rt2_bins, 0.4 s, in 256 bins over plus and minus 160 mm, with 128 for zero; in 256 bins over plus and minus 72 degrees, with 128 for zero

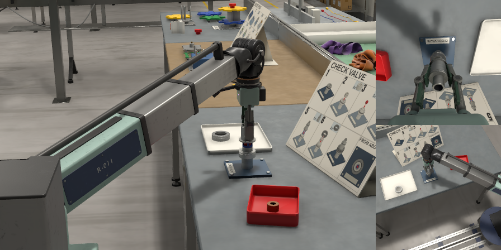R 630 -512 116, 0 0 -100, 100 1 0, 36. Base. Camera -1020 -263 673, 95 -5 -31, -6 -100 -2

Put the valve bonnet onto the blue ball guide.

0 125 128 119 128 120 128 254 128 128 128
